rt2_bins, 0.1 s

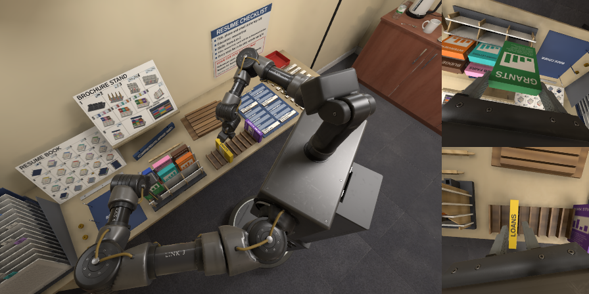R 457 -167 178, 24 -3 -97, -10 -100 1, 30. L 588 284 306, 39 -15 -91, 35 94 0, 95. Base. Camera 120 348 1184, 28 -40 -87, -85 -53 -3

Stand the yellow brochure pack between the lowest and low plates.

0 126 132 117 131 142 114 186 133 126 118 128 128 128 59 128 128 128
